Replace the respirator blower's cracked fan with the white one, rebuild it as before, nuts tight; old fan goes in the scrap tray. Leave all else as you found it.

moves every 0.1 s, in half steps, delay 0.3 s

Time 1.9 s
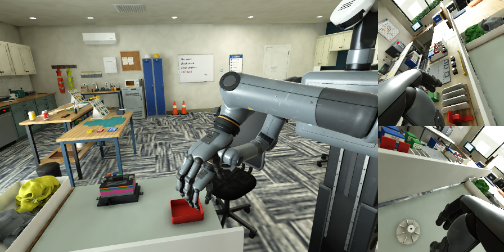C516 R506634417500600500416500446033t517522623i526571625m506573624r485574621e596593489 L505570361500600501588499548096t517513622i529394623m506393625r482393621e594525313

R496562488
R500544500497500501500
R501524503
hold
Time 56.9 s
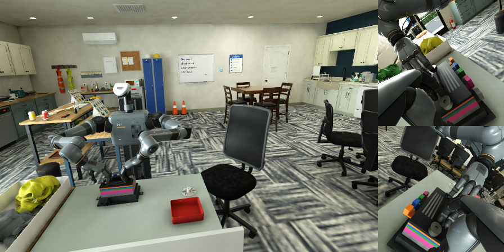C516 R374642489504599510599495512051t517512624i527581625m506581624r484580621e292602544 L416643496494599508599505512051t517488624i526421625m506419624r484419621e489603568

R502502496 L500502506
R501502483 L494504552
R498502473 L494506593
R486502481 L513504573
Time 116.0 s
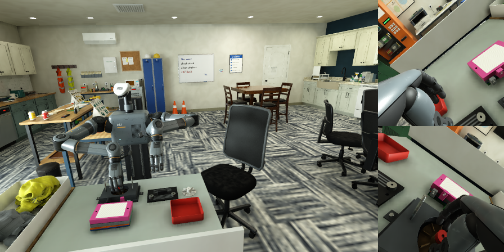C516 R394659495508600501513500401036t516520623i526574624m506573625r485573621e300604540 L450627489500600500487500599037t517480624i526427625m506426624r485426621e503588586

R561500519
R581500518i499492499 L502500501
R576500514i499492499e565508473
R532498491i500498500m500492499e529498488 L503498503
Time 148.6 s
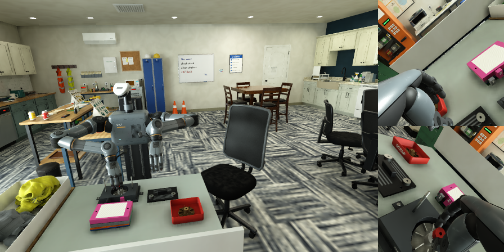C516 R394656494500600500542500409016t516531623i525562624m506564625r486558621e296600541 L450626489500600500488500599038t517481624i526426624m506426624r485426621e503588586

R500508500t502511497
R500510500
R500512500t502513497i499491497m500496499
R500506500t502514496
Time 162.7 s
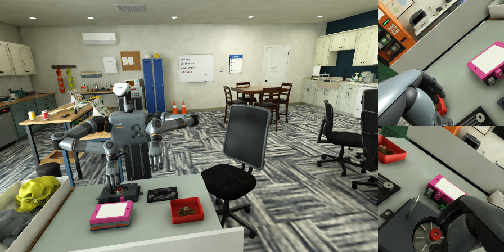C516 R393655496509600501512500401037t517519623i526574624m506574624r485574621e297603541 L449626489500600500488500599038t517481624i526426624m506426624r485426621e503588586

hold
hold
hold
Lt500503501i500495502m500504498r500501499
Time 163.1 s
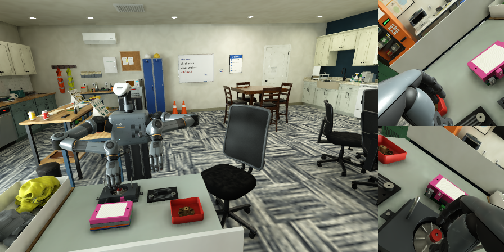C516 R393655496509600501512500401037t517520623i526574624m506574624r485574621e297603541 L450626489500600500488500599038t517481624i526426624m506426624r485426621e503588586

Lt500513501i501485502m500517488r501513494
Lt500524500i502475500m500529468r502529476
Lt500528498i502475498m500524459r502532457
Lt501521497i502483497m500513465r501519458
Lm500503481r500505471
Lt500504499m500501492
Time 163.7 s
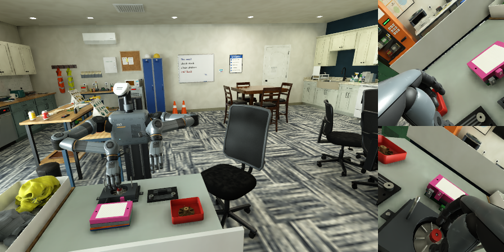C516 R393655496509600501512500401037t517520623i526574624m506574624r485574621e297603541 L450626489500600500488500599052t516497625i528407626m506450603r487448607e503588586

Lm500500497r500500494
hold
Rt500497501i500505502m500496498r500499500 Lr500500498
Rt500487502i502515503m500483488r501488495
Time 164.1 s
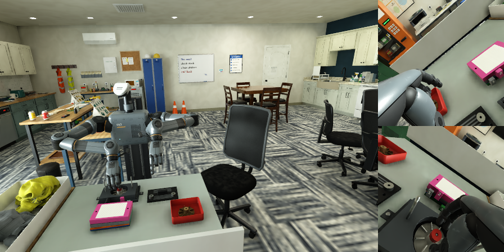C516 R393655496509600501512500401037t517520623i526574624m506574624r485574621e297603541 L450626489500600500488500599070t517513622i529395624m506457576r487460570e503588586

Rt500476500i502525500m500472468r502471477
Rt500472498i502525498m500476459r502468457
Rt500479497i502517497m500488465r501480454
Rm500497481r500493472
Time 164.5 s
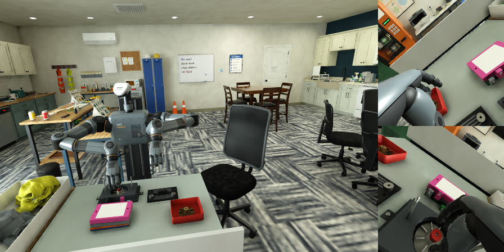C516 R393655496509600501512500401041t517516624i526580627m506568621r485571620e297603541 L450626489500600500488500599071t517513622i529395624m506456575r487460567e503588586

Rm500499492
Rr500500495
Rm500500499
hold
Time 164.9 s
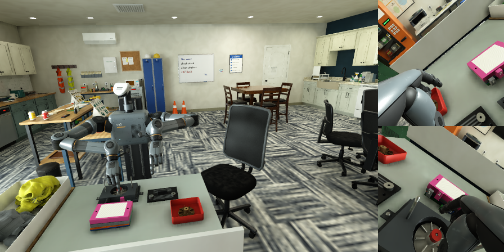C516 R393655496509600501512500401069t517489622i529605624m506544578r487540572e297603541 L450626489500600500488500599071t517513622i529395624m506456575r487460567e503588586

R500498500t500507502i499495501 L498500499t500499500i499505501
R501490498t500513502i499489501 L496504494501498503500t500493502i499512502
R499478497t500517502i498485501 L493508486500498506500t500488502i498516501
R500456496502502496500t500513500i499488500 L486514471498498516500t500486501i499513500
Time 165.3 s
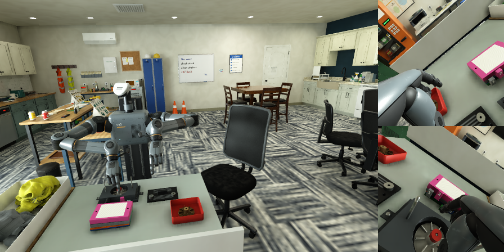C516 R393655496509600501512500401070t517487622i529605624m506544575r487540567e297603541 L450626489500600500488500599071t517513622i529395624m506456575r487460567e503588586

R499434493502502494500t500509500i499488500 L480522455498496525500i499511499
R495422485501504492500t500510500i499488500e490462502 L472530437497496533500t500494500i499511500
R489422474502506490500t500506500i499489500 L465538423497494540500i499506500
R475446451502506484500i500495500 L463544418498494542500t500498498i500506500
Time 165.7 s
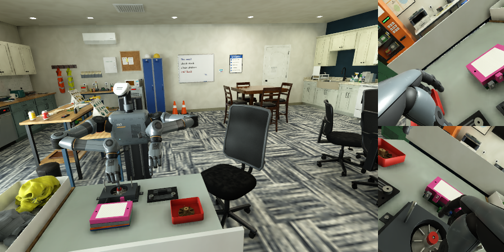C516 R393648495511599502511500401045t517505624i527589625m506544575r487540567e296599541 L447629484491600500486499599051t517502624i527412625m506456575r487460567e501592582

R458482429504508480500t500502500i500497500 L461546417497494544500t500492499i500504500
R444506410505512476500 L467552428496494535500t500489500
R439518401506512474500t500502500 L474556442496494524500t500494500i500500501
R437524401504512474500t500503500 L484560461497496514500t500491500i499512499m500500499r500500499
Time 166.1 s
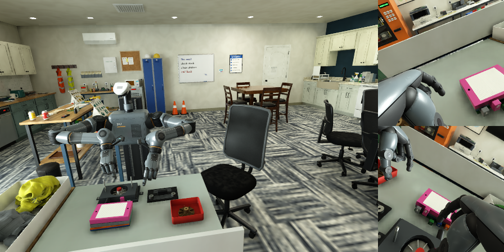C516 R391635489519598502508501400033t517511624i526578625m506544575r487540567e293595543 L440636470466594498483496598042t517497624i527420625m506456575r487460567e496598575

R437524401504512474500t500502500i500497500e487514510 L490564476498498506500t500502500i500501500m500499500r500500499
R443528407504510476500t501515498i499484497m500500498r500500498 L492564484t500497500m500500501r500501500e481524488
R453532416502510479500t500501500i500499500m500500499r500501500 L493560484m500500501r500500501
R474546437502508486500t500499500i501504500r500500501 L496544488
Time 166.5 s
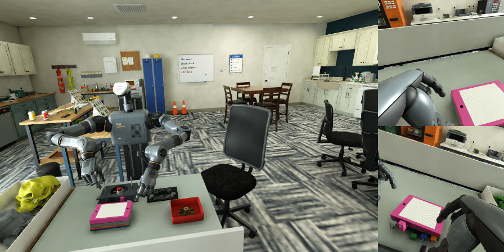C516 R376638465540592504499505400030t517514624i526577625m506544575r487540567e288599547 L433649456448585495480493598027t517485624i526428625m506456575r487460567e486610567

R494562461501504492500m500500501r500500501 L496532494i500499500
R510568476 L500514496
R513566484
R511552489
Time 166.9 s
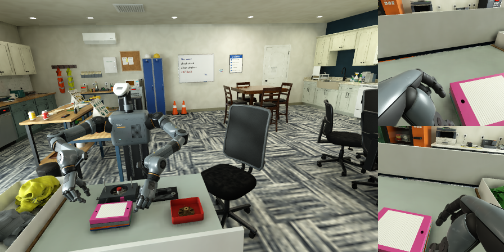C516 R368645450552586503493507400023t517519624i526572625m506544574r487541566e290603546 L431661454448585495480493598028t517485624i526424625m506456575r487460567e483613566

R508534492
R503518497
R502506501
hold
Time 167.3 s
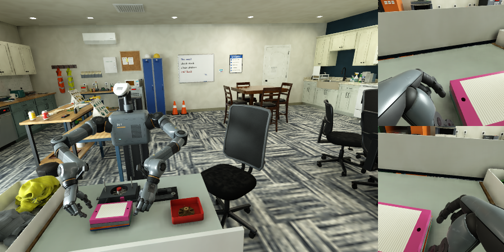C516 R370658446553585503493507400027t517516624i526576625m506544575r487540567e295609544 L431663453448585495480493598028t517484624i526424625m506456575r487460567e482614565

hold
hold
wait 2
R498500499
hold
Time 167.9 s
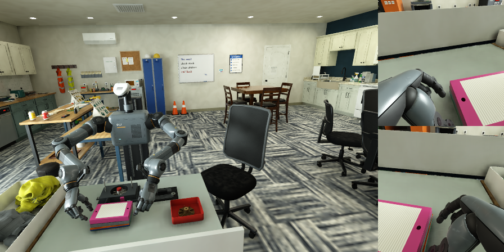C516 R370661445552585502493507400027t517516624i526576625m506544575r487540567e296611543 L431662453448585495480494598028t517484624i526424625m506456575r487460567e482614565

hold
R508500501 L492498499
R514500502498498499500 L486498498500498500500
R518502503 L481500499
R518502503 L481500499500498500500
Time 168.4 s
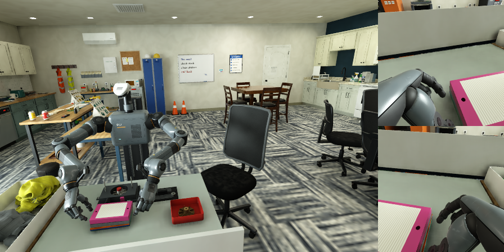C516 R371661445553585502493507400027t517516624i526576625m506544575r487540567e296611543 L431662453448585495480494598028t517484624i526424625m506456575r487460567e482614565

R516500502 L483500499
R513500501 L487500499
R509500499 L491500501
R507500499498498499500 L491500501499498502500
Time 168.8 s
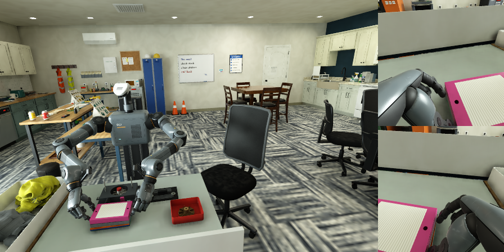C516 R374661446553585502494506400028t516516624i526576625m506544575r487540567e298612543 L427662452448585494478494597027t517484624i526424625m506456575r487460567e480614564

Rt501501500
R507498499501498498500t502501500 L492498499
Ri500500501 L492498499
hold
